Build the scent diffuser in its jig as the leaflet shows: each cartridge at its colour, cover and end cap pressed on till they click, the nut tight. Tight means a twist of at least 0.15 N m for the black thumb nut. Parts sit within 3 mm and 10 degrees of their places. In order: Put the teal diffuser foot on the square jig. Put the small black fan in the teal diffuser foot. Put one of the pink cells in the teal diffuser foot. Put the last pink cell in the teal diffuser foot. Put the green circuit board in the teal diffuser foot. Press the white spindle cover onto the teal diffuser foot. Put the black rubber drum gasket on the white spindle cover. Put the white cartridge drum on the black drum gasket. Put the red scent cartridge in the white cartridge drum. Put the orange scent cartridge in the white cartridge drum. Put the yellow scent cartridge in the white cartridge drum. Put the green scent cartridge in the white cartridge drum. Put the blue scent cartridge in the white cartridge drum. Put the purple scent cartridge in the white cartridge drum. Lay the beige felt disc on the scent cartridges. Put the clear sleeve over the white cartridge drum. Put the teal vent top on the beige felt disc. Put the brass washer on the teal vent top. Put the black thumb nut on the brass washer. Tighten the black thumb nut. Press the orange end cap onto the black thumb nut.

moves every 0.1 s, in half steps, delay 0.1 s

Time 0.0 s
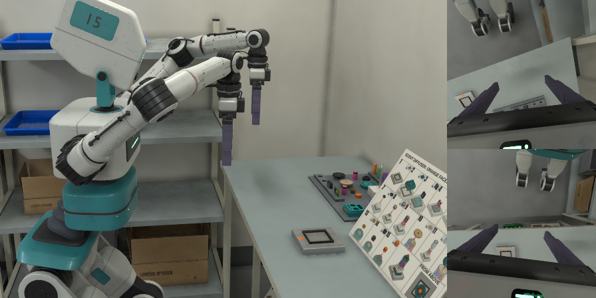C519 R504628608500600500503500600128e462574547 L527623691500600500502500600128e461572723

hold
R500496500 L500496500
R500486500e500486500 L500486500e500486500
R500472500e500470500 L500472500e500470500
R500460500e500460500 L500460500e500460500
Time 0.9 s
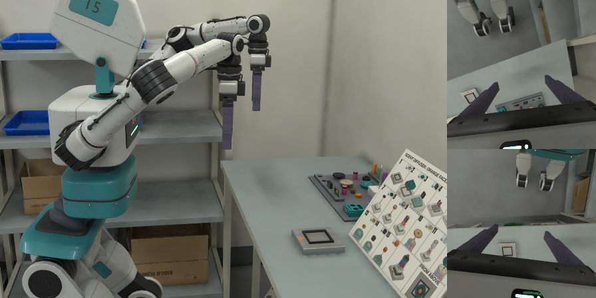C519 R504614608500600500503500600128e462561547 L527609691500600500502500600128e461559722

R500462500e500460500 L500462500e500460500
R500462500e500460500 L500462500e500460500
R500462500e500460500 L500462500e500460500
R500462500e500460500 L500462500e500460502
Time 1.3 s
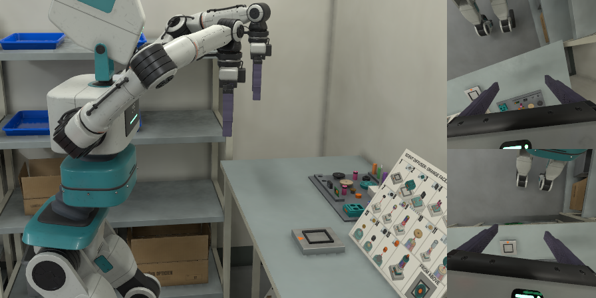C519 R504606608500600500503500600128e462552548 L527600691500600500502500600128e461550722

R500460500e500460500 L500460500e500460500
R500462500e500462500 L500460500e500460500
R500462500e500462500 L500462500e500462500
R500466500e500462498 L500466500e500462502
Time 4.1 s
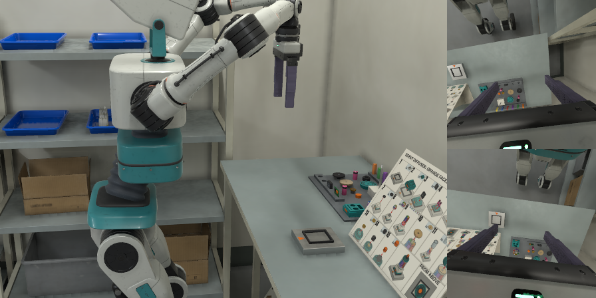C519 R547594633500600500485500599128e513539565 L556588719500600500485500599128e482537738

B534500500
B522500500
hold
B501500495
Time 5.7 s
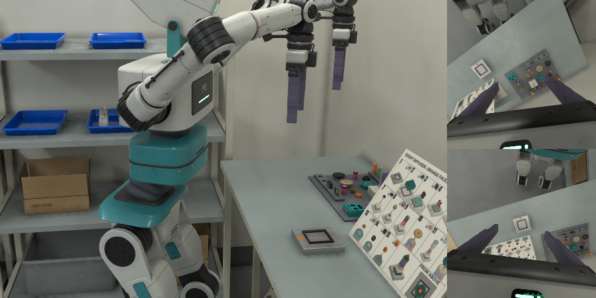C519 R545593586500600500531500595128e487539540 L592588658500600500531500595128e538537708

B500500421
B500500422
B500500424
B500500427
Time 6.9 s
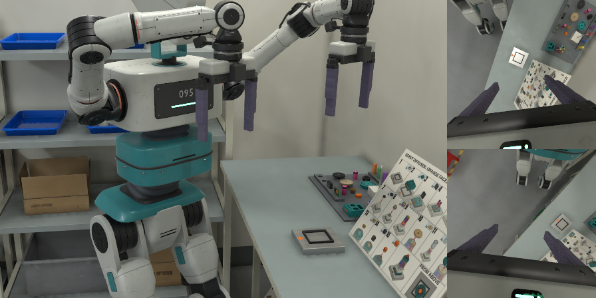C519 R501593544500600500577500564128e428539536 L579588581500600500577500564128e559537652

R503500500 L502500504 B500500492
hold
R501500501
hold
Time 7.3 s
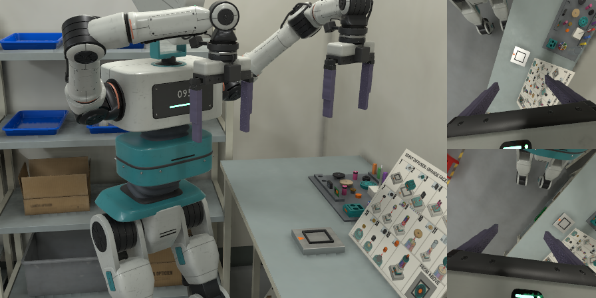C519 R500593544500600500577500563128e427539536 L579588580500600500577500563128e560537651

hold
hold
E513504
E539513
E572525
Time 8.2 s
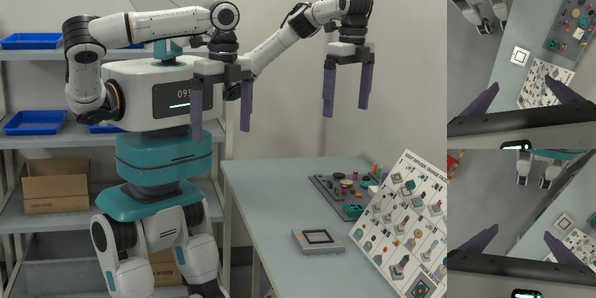C519 R500593544500600500577500563128e427539536 L578588580500600500577500563128e560537651

E608537
E575526
hold
hold
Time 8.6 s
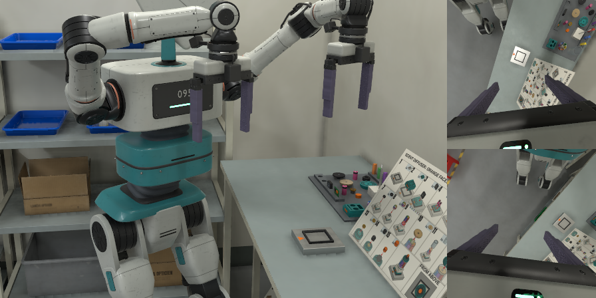C519 R500593544500600500577500563128e427539536 L578588580500600500577500563128e560537651

hold
hold
hold
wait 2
L505510511500496500460
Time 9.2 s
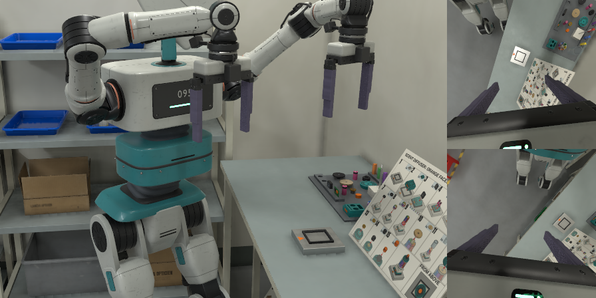C519 R500593544500600500577500563128e427539536 L578588580500600500577500563128e560537651

L511526524500488500460
L520546543500478500460e533522551
L526566560500470500460e543536569
L530578573500466500467e547548581
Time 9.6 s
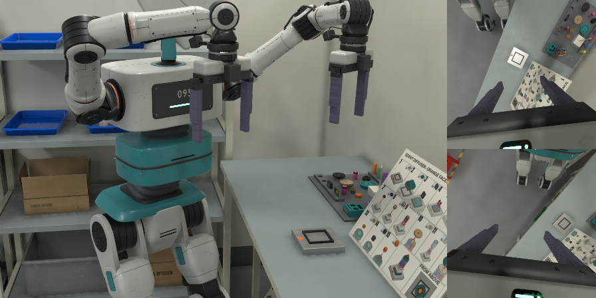C519 R500593544500600500577500563128e427539536 L581595587500600500569500572092e564539658

L533582579500464500500e543554585
L535584580500462502500e537562582
L535586580500462502500e532572579
L533586579502462500500e524574576
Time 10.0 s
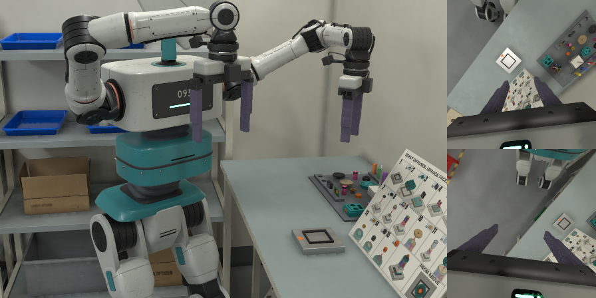C519 R500594544500600500577500563128e427539536 L590616607500600499543501590069e574555681

L533586581502462500500e516576573
L533584581502462500500e506572575
L535586582500462500500e498572570
L535586580500462500500e490570569
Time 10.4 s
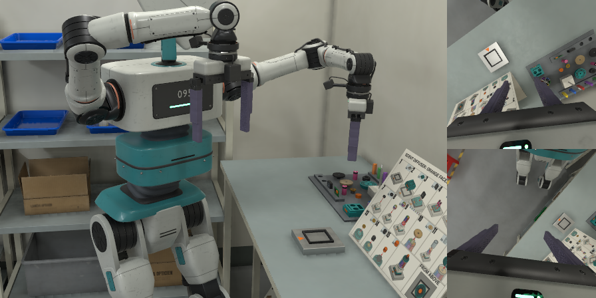C519 R500593544500600500577500563128e427539536 L597636625500600500514500599069e576572697

L534586577502462500500e486562561
L527588566502468500500e486552546
L523590554500474498500
L515584534500484498500
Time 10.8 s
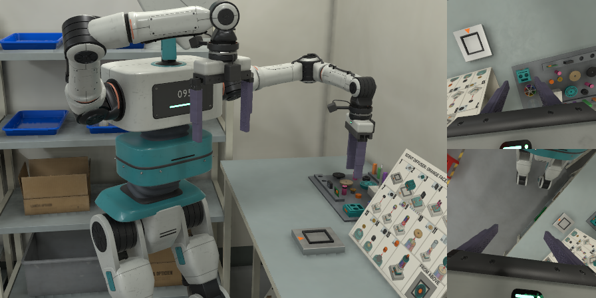C519 R500593544500600500577500563128e427539536 L603653639499600500491500600069e573582706

L508574517500492500500
L503556506
L502536502
L500518500
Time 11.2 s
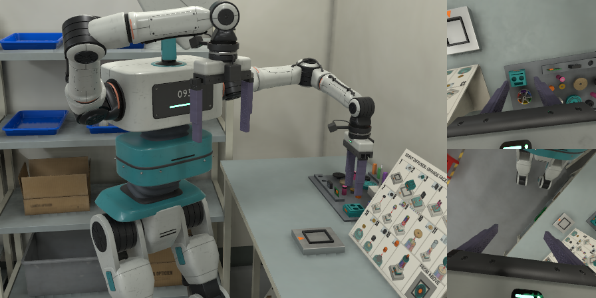C519 R500593544500600500577500563128e427539536 L604668642500600500485500599069e572586709

hold
hold
hold
hold
L506510489500498500500
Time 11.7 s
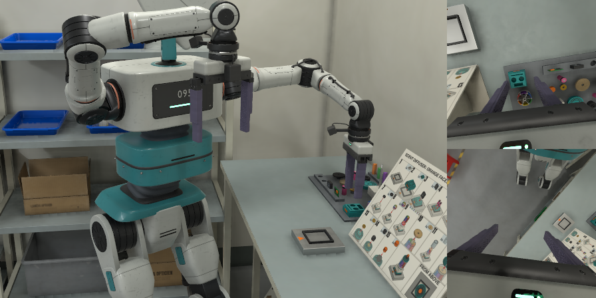C519 R500593544500600500577500563128e427539536 L604669642500600500486500599069e572586709

L511524479
L510544483
L505558491
L502552498e508514489
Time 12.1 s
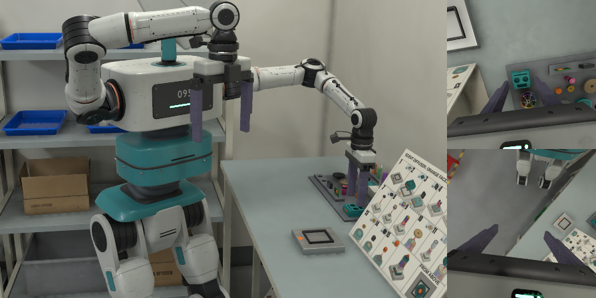C519 R500594544500600500577500563128e427539536 L606676639500600500485500599069e575585704

L502536500e505516497
L500518500
hold
hold
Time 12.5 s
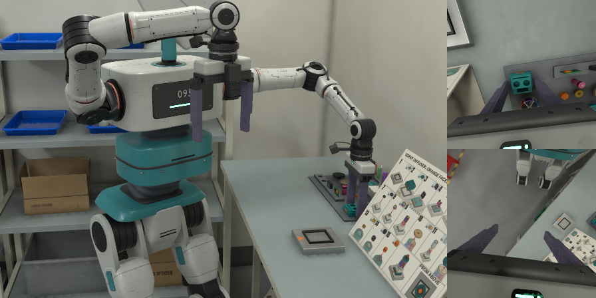C519 R500593544500600500577500563128e427539536 L606683639500600500485500599069e576587702

L500500500500498500476
hold
hold
hold
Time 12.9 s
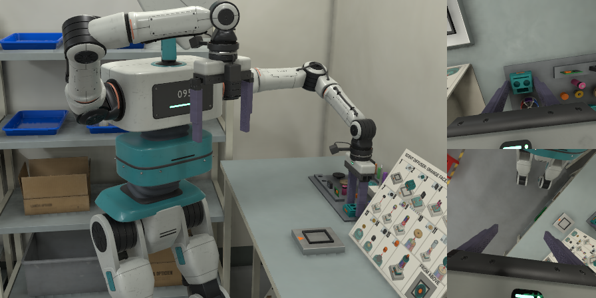C519 R500593544500600500577500563128e427539536 L606683639500600500484500599057e576587702

hold
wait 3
L500482502
L498460500
L495430491
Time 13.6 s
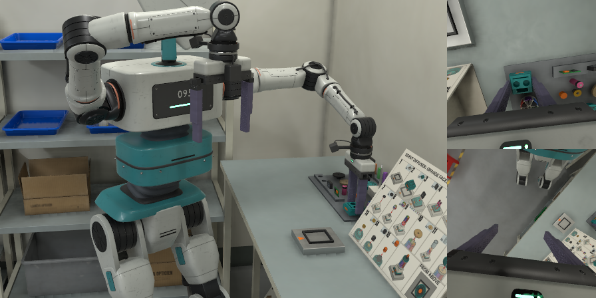C519 R500593544500600500577500563128e427539536 L606679639500600500484500599057e575587703

L487410480
L462424452
L440452425
L426474407502498500500e523472433
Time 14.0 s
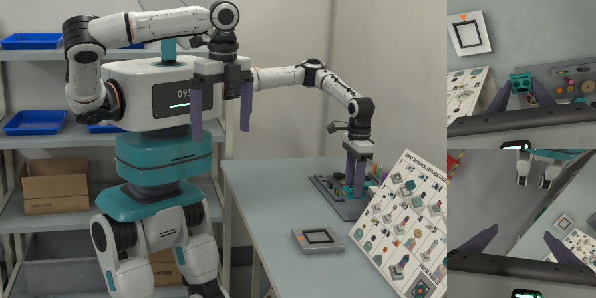C519 R500593544500600500577500563128e427539536 L598663629500600500484500599057e577584700

L419486400
L419490396500498500500
L419494398
L423502403498498502500e508486400
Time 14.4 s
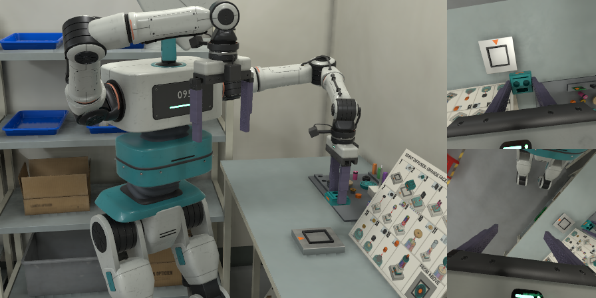C519 R500593544500600500577500563128e427539536 L581661606501600501482499598057e581579679

L429514412e501490405
L448542436
L471564464
L490558484498498500500
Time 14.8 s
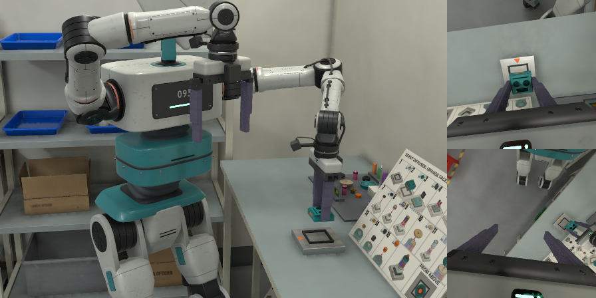C519 R500594544500600500577500563128e427539536 L569669591500600501481499598057e582580662

L499540496
L500520500498500500500
hold
hold
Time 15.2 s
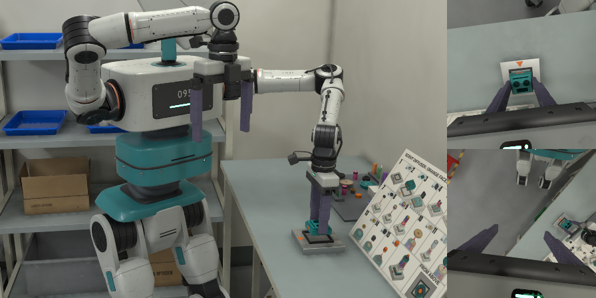C519 R500593544500600500577500563128e427539536 L569674591500600500481500598057e582583661

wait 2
L502508500500504500500
L500518500500506500500
L500522500500504500500
L500520500
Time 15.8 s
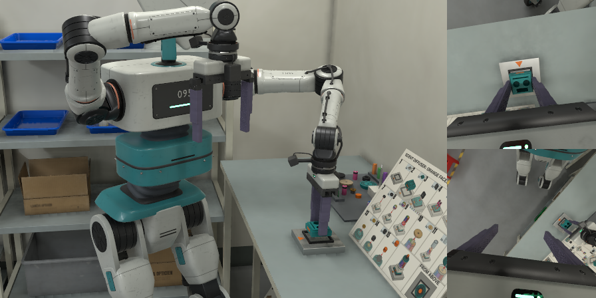C519 R500593544500600500577500563128e427539536 L569677591500600500483500599057e582584660

L500516500500502500500
L500514500
L500508500
hold
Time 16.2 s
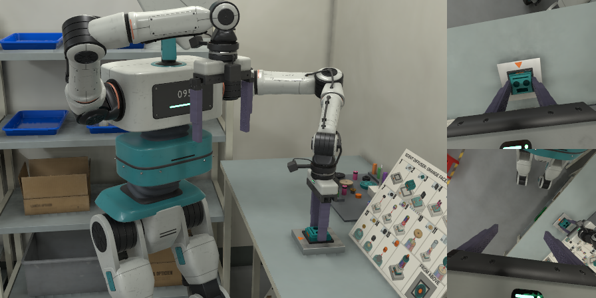C519 R500593544500600500577500563128e427539536 L569680591500600500485500599057e582585660

hold
L500504500500500500510
L500504500500500500506
hold
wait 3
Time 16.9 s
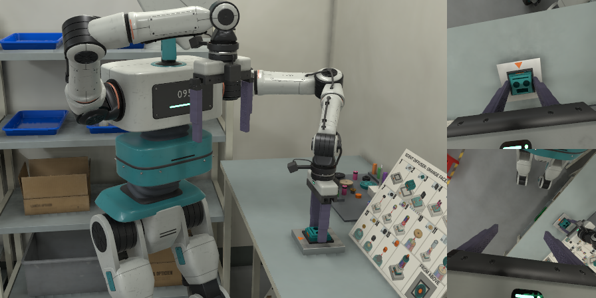C519 R500593544500600500577500563128e427539536 L569680591500600500485500599063e582586660

hold
hold
L500484500e500486502
L502464502
L503438510500504500500
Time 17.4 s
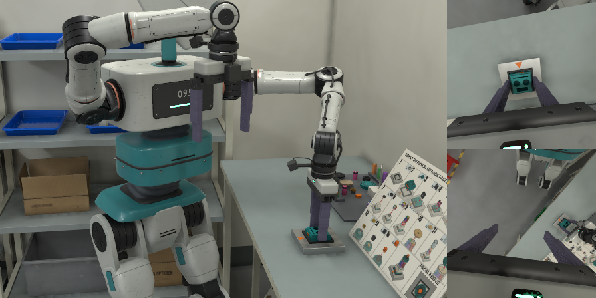C519 R500593544500600500577500563128e427539536 L569678591500600500485500599063e582584660

L507420525500512500460
L516432557500526500460
L526458588502542500460
L531480609502552500460e492504618
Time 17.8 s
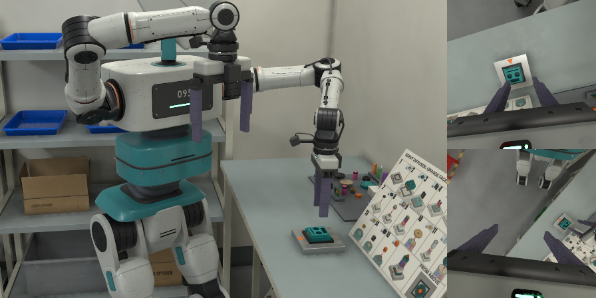C519 R500594544500600500577500563128e427539536 L572664600500600500499500600050e582579670

L534492620502556500500e481512627
L533498624502556500500e468522627
L534498622502556500500
L536498622502558500500
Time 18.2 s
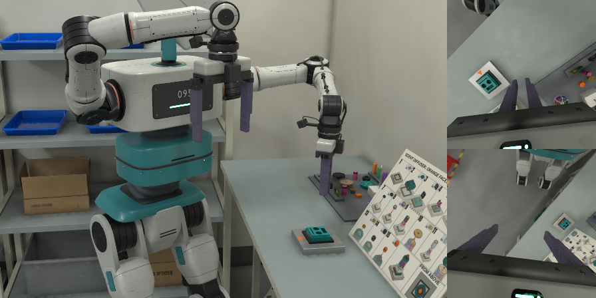C519 R500593544500600500577500563128e427539536 L579661626500600499540501592022e577582698

L535498624502558500500
L535498624502558500500
L535498624502558498500
L535496624502556498500
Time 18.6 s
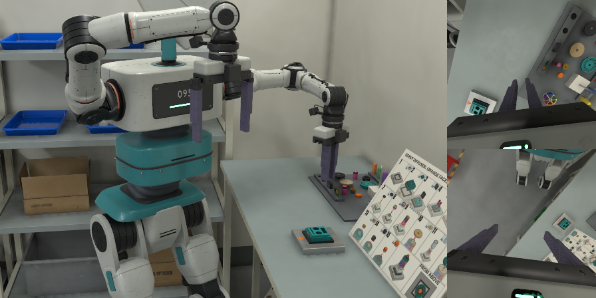C519 R500593544500600500577500563128e427539536 L587660657500600498579501561022e558594727

L536498622504556499500e428536555
L535510616504554499500e436530542
L530524603502548500500e445518533
L522546574502532500500e463510521
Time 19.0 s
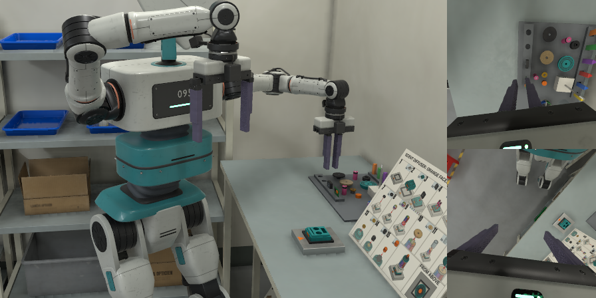C519 R500594544500600500577500563128e427539536 L593662681500600499597501525022e543601737

L513564540502518498500e481506509
L506556517
L501538506
L500518500
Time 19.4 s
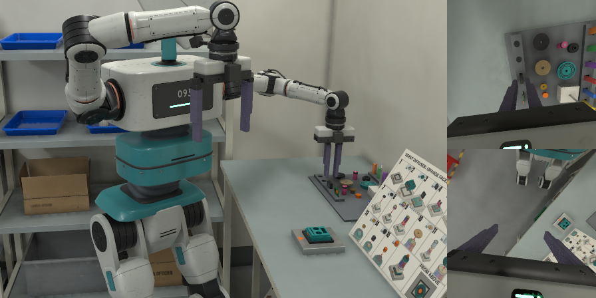C519 R500593544500600500577500563128e427539536 L595673687500600500599500517022e540601738

hold
L500500500
hold
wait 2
L500512500500502500500
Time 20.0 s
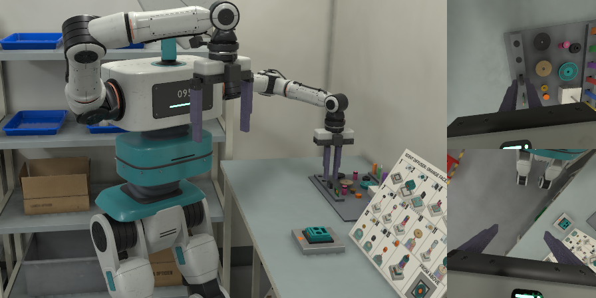C519 R500593544500600500577500563128e427539536 L595674687500600500598500517022e540601738

L500524500
L500526502
L500522500
L500514500
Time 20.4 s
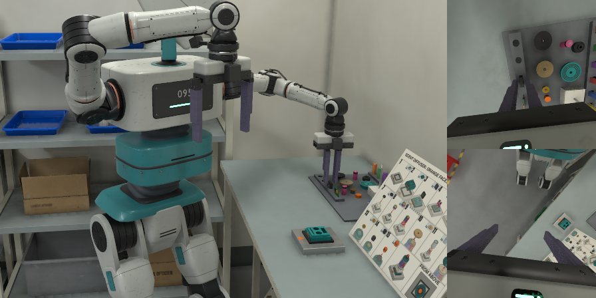C519 R500593544500600500577500563128e427539536 L595679687500600500599500516022e541601738

hold
hold
L500500500500500500478
hold
hold
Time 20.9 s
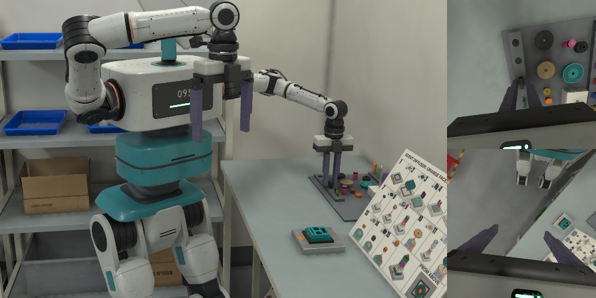C519 R500593544500600500577500563128e427539536 L595680687500600500599500516022e541601738

hold
hold
hold
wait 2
L500484500
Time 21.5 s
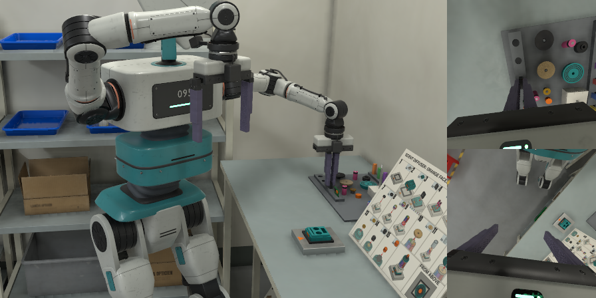C519 R500593544500600500577500563128e427539536 L595680687500600500599500516009e541601738

L500464498e496506501
L496440487e502502498
L492426469e515496492
L484438437e537492479
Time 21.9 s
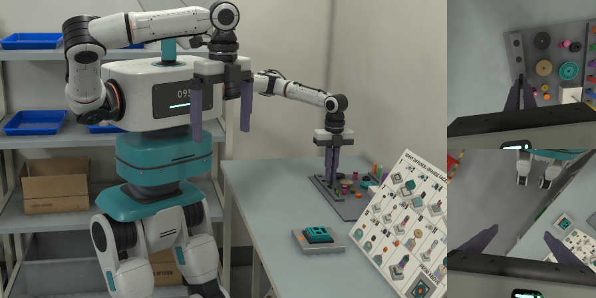C519 R500594544500600500577500563128e427539536 L595672686501600500599500516009e540601738

L479458406
L475476388
L472486381500502502500
L470488381
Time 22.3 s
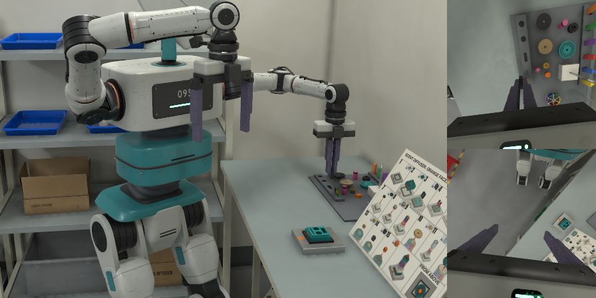C519 R500593544500600500577500563128e427539536 L590662664500600501599499516009e557595728

L470488381
L470490379
L470490379
L472488379e553456392
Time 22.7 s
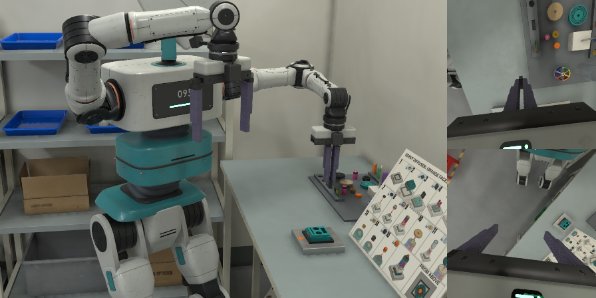C519 R500593544500600500577500563128e427539536 L584660640500600501599500516009e569588713

L472488381e542454385
L472486381498502500500
L472490381
L475502390
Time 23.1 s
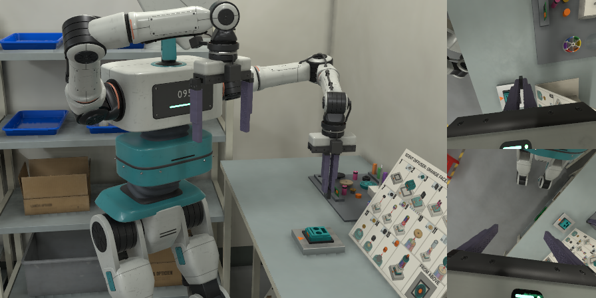C519 R500593544500600500577500563128e427539536 L577657611500600501599500515009e581577681

L477518402
L485544433
L493560465
L500554488
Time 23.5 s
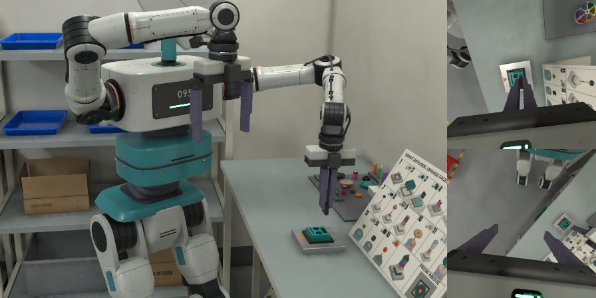C519 R500593544500600500577500563128e427539536 L573661593500600501599500515009e582577665

L502536498e501506496
L502518500e500502498
hold
hold
